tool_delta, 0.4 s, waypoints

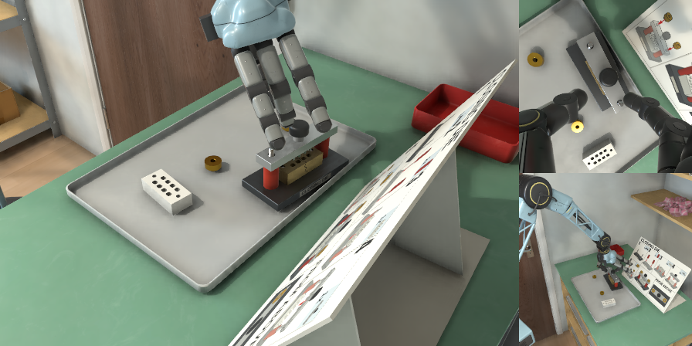R 28 402 656, 29 95 -11, 21 -17 -96, 47, tips 0 -36 176, 30 125 157, 0 34 178, -30 125 157. Camera 538, 0 63 78, 100 0 0

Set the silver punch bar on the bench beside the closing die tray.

R526511503496511564499t500500500i500500499m500499501r500500500
